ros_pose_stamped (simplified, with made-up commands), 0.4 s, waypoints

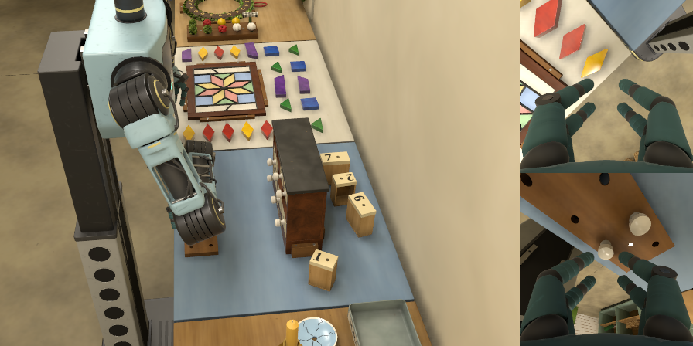R 122 -60 54, -21 -21 -95, 71 -71 0, 30, tips 19 -23 131, 19 23 131, -19 23 131, -19 -23 131. L 90 424 135, 7 -7 -99, -72 -70 0, 30, tips 19 23 131, 19 -23 131, -19 -23 131, -19 23 131. Base. Camera 202 -1245 1215, 8 76 -64, 99 -10 0
right_pose: {position: {x: 0.1220, y: -0.0599, z: 0.0536}, orientation: {x: 0.913, y: 0.379, z: -0.140, w: 0.056}}
right_gripper: {position: 0.0298}
right_thumb: {thumb_x: 0.0187, thumb_y: -0.0228, thumb_z: 0.1309}
right_index: {index_x: 0.0186, index_y: 0.0231, index_z: 0.1314}
right_middle: {middle_x: -0.0186, middle_y: 0.0235, middle_z: 0.1314}
right_ring: {ring_x: -0.0186, ring_y: -0.0232, ring_z: 0.1310}
left_pose: {position: {x: 0.0900, y: 0.4236, z: 0.1352}, orientation: {x: 0.920, y: -0.388, z: 0.047, w: 0.020}}
left_gripper: {position: 0.0304}
left_thumb: {thumb_x: 0.0186, thumb_y: 0.0232, thumb_z: 0.1313}
left_index: {index_x: 0.0186, index_y: -0.0234, index_z: 0.1314}
left_middle: {middle_x: -0.0186, middle_y: -0.0234, middle_z: 0.1314}
left_ring: {ring_x: -0.0186, ring_y: 0.0235, ring_z: 0.1314}
base: {forward: 0.0000, left: 0.0000, turn_left: 0.000}

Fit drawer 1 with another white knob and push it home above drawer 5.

right_pose: {position: {x: 0.1221, y: -0.0597, z: 0.0455}, orientation: {x: 0.913, y: 0.379, z: -0.139, w: 0.055}}
right_gripper: {position: 0.0025}
right_thumb: {thumb_x: 0.0187, thumb_y: -0.0143, thumb_z: 0.1310}
right_index: {index_x: 0.0186, index_y: 0.0136, index_z: 0.1315}
right_middle: {middle_x: -0.0186, middle_y: 0.0139, middle_z: 0.1314}
right_ring: {ring_x: -0.0186, ring_y: -0.0146, ring_z: 0.1310}
left_pose: {position: {x: 0.0902, y: 0.4234, z: 0.1353}, orientation: {x: 0.920, y: -0.388, z: 0.047, w: 0.020}}
left_gripper: {position: 0.0306}
left_thumb: {thumb_x: 0.0186, thumb_y: 0.0231, thumb_z: 0.1313}
left_index: {index_x: 0.0186, index_y: -0.0237, index_z: 0.1314}
left_middle: {middle_x: -0.0186, middle_y: -0.0237, middle_z: 0.1314}
left_ring: {ring_x: -0.0186, ring_y: 0.0238, ring_z: 0.1314}
